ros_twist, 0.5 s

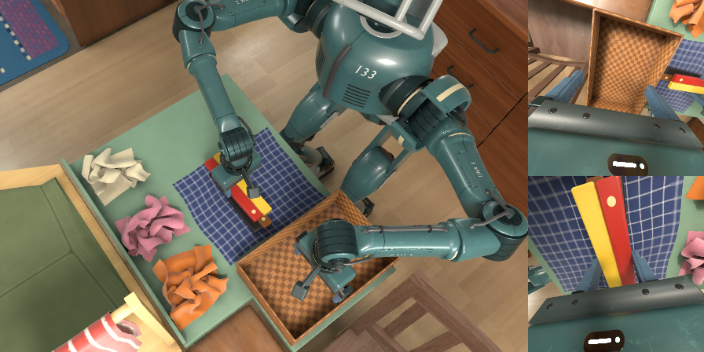R 443 25 65, -1 0 -100, 100 5 0, 53. L 460 328 205, 0 0 -100, 0 -100 0, 110. Base. Camera 734 437 1212, -28 -31 -91, -79 61 4

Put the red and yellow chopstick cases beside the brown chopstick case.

right_twist: {linear: {x: 0.004, y: 0.024, z: -0.041}, angular: {x: -0.01, y: 0.00, z: -0.09}}
right_gripper: {position: 0.047}
left_twist: {linear: {x: 0.000, y: 0.000, z: 0.000}, angular: {x: 0.00, y: 0.00, z: 0.00}}
left_gripper: {position: 0.110}
cmd_vel: {linear: {x: 0.000, y: 0.000}, angular: {z: 0.000}}
